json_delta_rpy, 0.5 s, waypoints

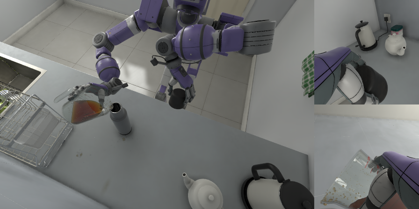R 642 -213 294, 92 36 14, 8 -54 84, 96, tips 15 -17 121, 21 111 121, 4 109 125, -12 108 122. L 440 88 244, 29 2 -96, -22 -97 -9, 65, tips 15 -7 124, 21 -86 125, 4 -88 125, -12 -82 121. Camera 814 129 835, -45 -16 -88, -38 92 2

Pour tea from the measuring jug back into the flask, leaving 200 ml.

{"right": {"position": {"x": -0.3, "y": 0.1, "z": 0.9}, "rotation": {"roll": -0.1, "pitch": -0.1, "yaw": 0.0}, "thumb": {"thumb_x": -3.7, "thumb_y": 25.3, "thumb_z": 3.2}, "index": {"index_x": 0.0, "index_y": -24.9, "index_z": 5.8}, "middle": {"middle_x": 1.0, "middle_y": -17.5, "middle_z": 2.1}, "ring": {"ring_x": 0.0, "ring_y": -10.1, "ring_z": 2.3}}, "left": {"position": {"x": -0.1, "y": 0.0, "z": 0.3}, "grip": 0.52, "thumb": {"thumb_x": 6.1, "thumb_y": -62.0, "thumb_z": -23.0}, "index": {"index_x": -1.6, "index_y": 37.7, "index_z": -8.9}, "middle": {"middle_x": 1.0, "middle_y": 21.2, "middle_z": -4.0}, "ring": {"ring_x": 2.0, "ring_y": 9.3, "ring_z": -1.6}}}
